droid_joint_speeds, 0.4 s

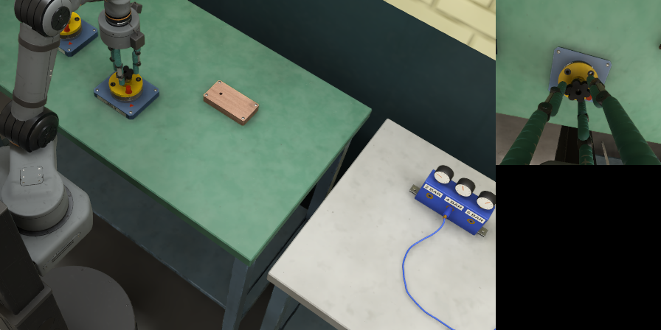R joints -48 43 17 104 -19 69 108, 499 142 97, 0 0 -100, 85 -53 0, 46. Torso joints 691. Base. Camera -292 -707 1401, 49 26 -83, 59 -80 9

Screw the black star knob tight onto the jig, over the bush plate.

[-0.15, 0.20, 0.06, -0.10, -0.01, 0.05, 1.41, 0.56, 0.000, 0.000, 0.000, 0.000]
